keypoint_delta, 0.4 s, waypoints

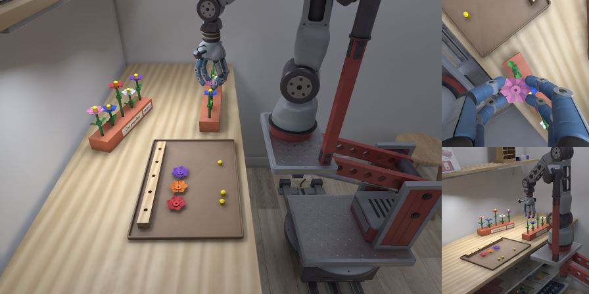R -28 465 1002, 0 100 0, -84 0 54, 32, tips 18 -24 147, 18 24 147, -18 25 146, -18 -24 146. Base. Camera 658, 1 60 80, 100 -1 0

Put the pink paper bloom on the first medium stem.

R498503497496500502503500498t500501500i500499500m500499500r500501500 B500500500
